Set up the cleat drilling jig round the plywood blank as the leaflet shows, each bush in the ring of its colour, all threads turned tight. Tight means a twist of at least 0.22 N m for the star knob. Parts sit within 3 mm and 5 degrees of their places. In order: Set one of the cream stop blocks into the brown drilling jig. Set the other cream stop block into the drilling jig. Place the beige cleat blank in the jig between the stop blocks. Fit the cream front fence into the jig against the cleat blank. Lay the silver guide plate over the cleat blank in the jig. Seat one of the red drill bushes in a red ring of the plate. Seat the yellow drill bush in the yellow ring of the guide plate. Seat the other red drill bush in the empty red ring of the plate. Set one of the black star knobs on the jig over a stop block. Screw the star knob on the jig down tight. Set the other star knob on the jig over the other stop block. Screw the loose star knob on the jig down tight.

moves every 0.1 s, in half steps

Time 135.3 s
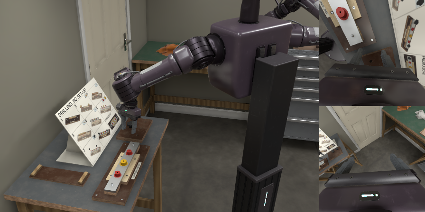C529 R630617683442566548569507572110e705604591 L459724599491599487421500561056e467635535

L509500602509486494500e501490591
L509500602509486494500e503484593
L507500602509486494500e509482594
L505500603509488494500e521490592
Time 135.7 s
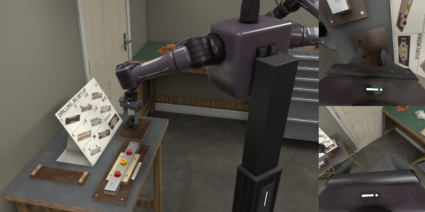C529 R630617683442566548569507572110e705604591 L460724622496600493415500552056e468632555

L506500596510488496500e530498586
L506502586508488497500
L504502572508490497500
L503504556506492497500
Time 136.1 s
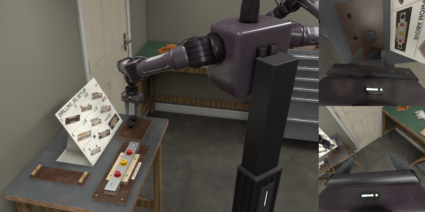C529 R630617683442566548569507572110e705604590 L461725640499600498411501545056e475632572

L503504540506494499500
L503504528
L500506514
L501504506
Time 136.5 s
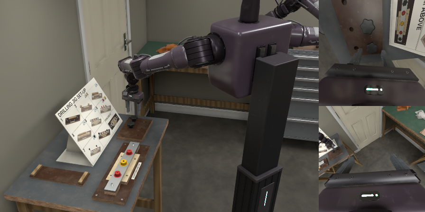C529 R630617683442566548569507572110e705604590 L462727646500600500410500543056e480632579

L500502498
hold
hold
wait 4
L499498494
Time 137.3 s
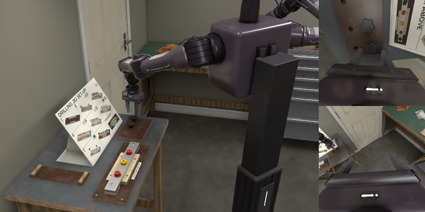C529 R630617683442566548569507572110e705604590 L462727646500600500410500543056e480632580

hold
hold
L499502496
L499512496
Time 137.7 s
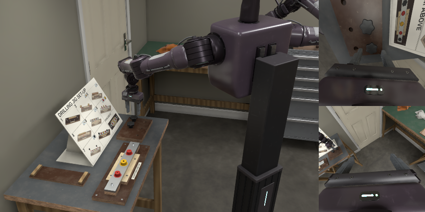C529 R630617683442566548569507572110e705604590 L462727646500600500410500543056e480632579

L499522496
L499530496
L499534496
L501528496
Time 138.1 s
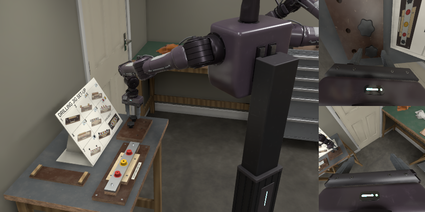C529 R630617683442566548569507572110e705604590 L461732646500600500410500543056e484634582

L499518496
L499510496
L501504496
hold
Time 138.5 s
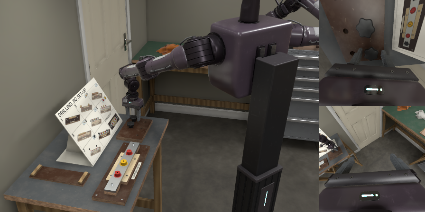C529 R630617683442566548569507572110e705604590 L461737646500600500410500543056e486635584

hold
L501498496500498500500
L503498495500498500468
hold
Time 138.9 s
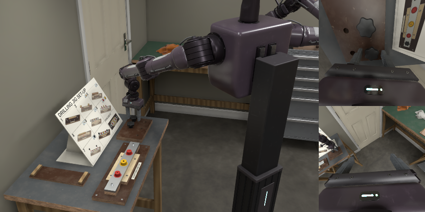C529 R630617683442566548569507572110e705604590 L462737646500600500409500543056e486635584

hold
hold
hold
hold
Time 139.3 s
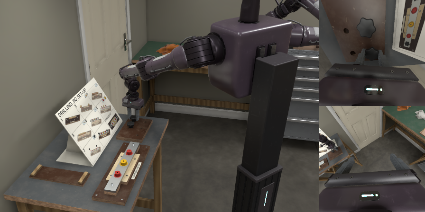C529 R630617683442566548569507572110e705604590 L462737646500600500409500542036e486635584

hold
hold
L501494496
L501478492500494500500
L501460484500488500500
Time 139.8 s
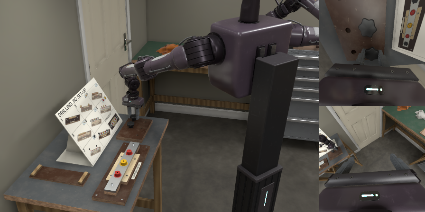C529 R630618684442566548569507572110e705604590 L462734646499600499408500540036e484635582

L502452461502480498500
L503454435502472498500
L504464412500468500500
L506474402500466500500
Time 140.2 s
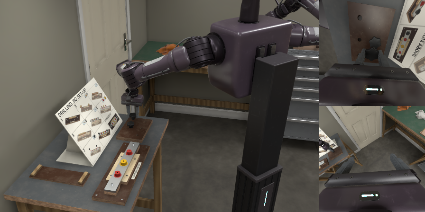C529 R630617683442566548569507572110e705604590 L462725631499600500402499519036e472635563

L506482402500466500500e464490405
L508486401500464498500e469478410
L510488399500464498500e477478411
L508490399500464498500e485478409
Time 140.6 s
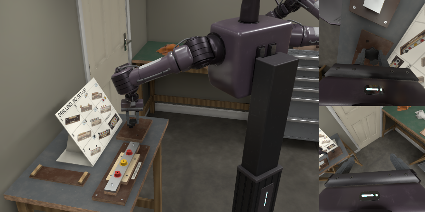C529 R630617683442566548569507572110e705604591 L464722609499600500400499492036e465631541

L506490400500466498500
L506490400500466500500
L505492408500468500500
L505496420500472500500
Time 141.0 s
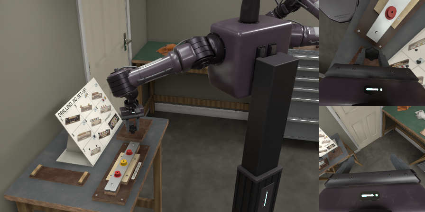C529 R630617683442566548569507572110e705604591 L465720590499600500405500470036e464625522

L505504432500476498500
L505510446500480498500
L504514463500486500500
L502516475500490500500
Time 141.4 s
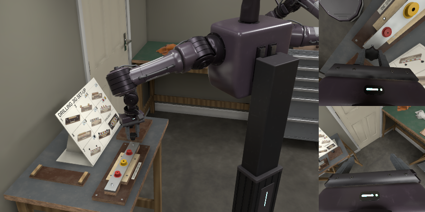C529 R630617683442566548569507572110e705604591 L466722579500600500410500456036e465619513

L500514486500492500500
L501510492
L501506496
L502504498
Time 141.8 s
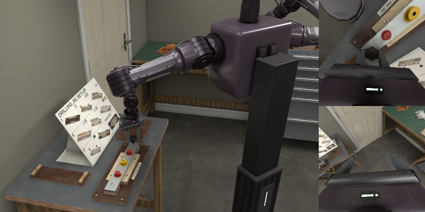C529 R630617683442566548569507572110e705604591 L465725577500600500412500452036e465619512

hold
L500500500
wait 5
L502498500
hold
hold
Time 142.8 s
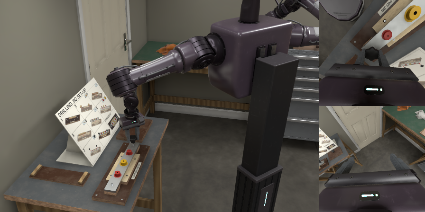C529 R630617683442566548569507572110e705604591 L466725577500600500412500452036e465620512

hold
L502502498
L502506498
L502510498
L502510498
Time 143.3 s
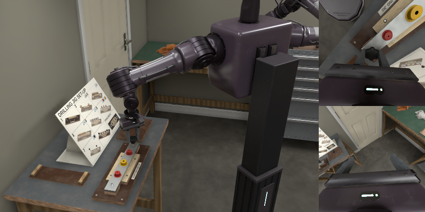C529 R630617683442566548569507572110e705604591 L466727577500600500412500452036e465620513

L502510498
L502510498
L502510498
hold
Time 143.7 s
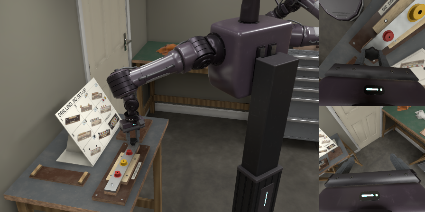C529 R630617683442566548569507572110e705604591 L466729577500600500412500452036e465621513

hold
L504500497500538500500
L504500497500578500500
L504500497500592500500
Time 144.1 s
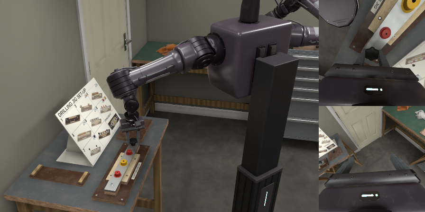C529 R630617683442566548569507572110e705604591 L465729577500600500402500479036e465621513

L504500497500592500500
L504500497500592500500
L504500497500586500520
L504500497500554500500
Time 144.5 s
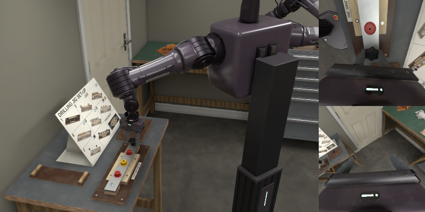C529 R630617683442566548569507572110e705604591 L465729577500600500411500545036e465621513

L504500497500520500500
hold
hold
hold
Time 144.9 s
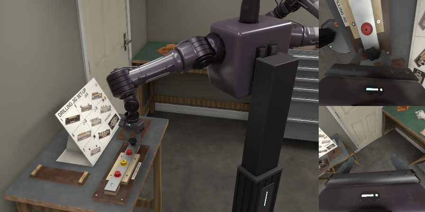C529 R630617683442566548569507572110e705604591 L466729577500600500415500553056e465621513

L504498501
L529494514
L556490519
L563494502
